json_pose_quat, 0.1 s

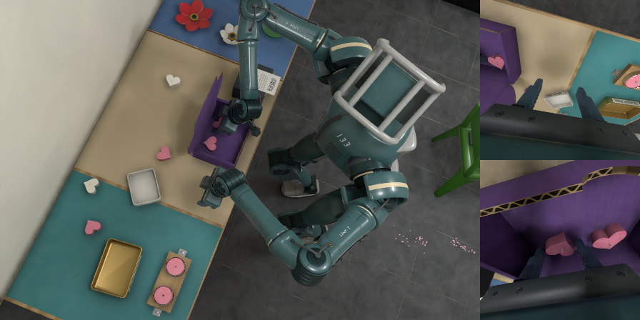R 430 -159 20, 38 -22 -90, 48 88 -1, 61. L 511 111 130, 28 -17 -95, 48 87 -1, 66. Base. Camera 590 533 1618, -12 -32 -94, -99 14 8
{"right": {"position": [0.430, -0.159, 0.020], "rotation": [0.217, 0.243, 0.944, -0.060], "gripper": 0.061}, "left": {"position": [0.511, 0.111, 0.130], "rotation": [0.157, 0.246, 0.955, -0.047], "gripper": 0.066}, "base": [0.000, 0.000, 0.000]}

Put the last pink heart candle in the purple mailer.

{"right": {"position": [0.429, -0.159, 0.026]}}
